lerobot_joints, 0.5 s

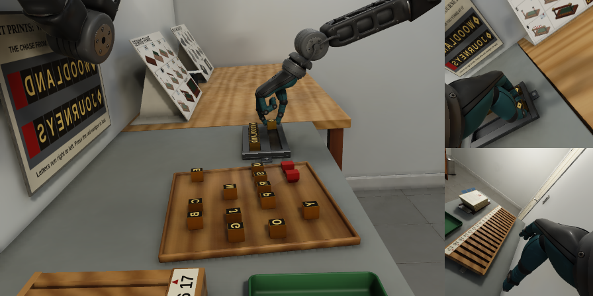R joints 17 20 6 118 21 -97 4, 531 -331 1217, 0 0 -100, 100 0 0, 96, tips 15 -12 123, 21 106 124, 4 106 125, -13 107 122. L joints -34 42 -74 119 -19 -35 -6, -90 13 917, -1 0 -100, -4 100 0, 9, tips 16 -29 124, 15 -62 125, 7 -45 63, -10 -43 56. Torso joints 676. Camera 894 -45 1213, -93 -8 -35, -5 100 -8
{"right_j1.pos": 16.5, "right_j2.pos": 19.6, "right_j3.pos": 5.8, "right_j4.pos": 117.7, "right_j5.pos": 20.6, "right_j6.pos": -97.5, "right_j7.pos": 4.1, "right_grip.pos": 100, "right_thumb_x.pos": 14.9, "right_thumb_y.pos": -12.0, "right_thumb_z.pos": 123.1, "right_index_x.pos": 21.1, "right_index_y.pos": 105.6, "right_index_z.pos": 124.2, "right_middle_x.pos": 3.9, "right_middle_y.pos": 106.3, "right_middle_z.pos": 125.3, "right_ring_x.pos": -12.6, "right_ring_y.pos": 106.7, "right_ring_z.pos": 121.6, "left_j1.pos": -33.6, "left_j2.pos": 41.8, "left_j3.pos": -73.7, "left_j4.pos": 118.6, "left_j5.pos": -19.3, "left_j6.pos": -35.4, "left_j7.pos": -5.6, "left_grip.pos": 10, "left_thumb_x.pos": 16.2, "left_thumb_y.pos": -29.3, "left_thumb_z.pos": 124.5, "left_index_x.pos": 15.2, "left_index_y.pos": -62.3, "left_index_z.pos": 125.5, "left_middle_x.pos": 6.7, "left_middle_y.pos": -44.7, "left_middle_z.pos": 62.7, "left_ring_x.pos": -10.0, "left_ring_y.pos": -43.0, "left_ring_z.pos": 55.8, "t1.pos": 676.3}

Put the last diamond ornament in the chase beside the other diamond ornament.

{"right_j1.pos": 16.5, "right_j2.pos": 19.6, "right_j3.pos": 5.8, "right_j4.pos": 117.7, "right_j5.pos": 20.6, "right_j6.pos": -97.5, "right_j7.pos": 4.1, "right_grip.pos": 100, "right_thumb_x.pos": 14.9, "right_thumb_y.pos": -12.0, "right_thumb_z.pos": 123.1, "right_index_x.pos": 21.1, "right_index_y.pos": 105.6, "right_index_z.pos": 124.3, "right_middle_x.pos": 3.9, "right_middle_y.pos": 106.3, "right_middle_z.pos": 125.3, "right_ring_x.pos": -12.6, "right_ring_y.pos": 106.7, "right_ring_z.pos": 121.6, "left_j1.pos": -33.2, "left_j2.pos": 42.4, "left_j3.pos": -74.5, "left_j4.pos": 120.0, "left_j5.pos": -18.6, "left_j6.pos": -36.7, "left_j7.pos": -6.7, "left_grip.pos": 0, "left_thumb_x.pos": 19.0, "left_thumb_y.pos": -53.5, "left_thumb_z.pos": 116.3, "left_index_x.pos": 19.4, "left_index_y.pos": -40.1, "left_index_z.pos": 117.2, "left_middle_x.pos": 6.6, "left_middle_y.pos": -44.8, "left_middle_z.pos": 62.7, "left_ring_x.pos": -10.0, "left_ring_y.pos": -43.1, "left_ring_z.pos": 55.8, "t1.pos": 676.5}
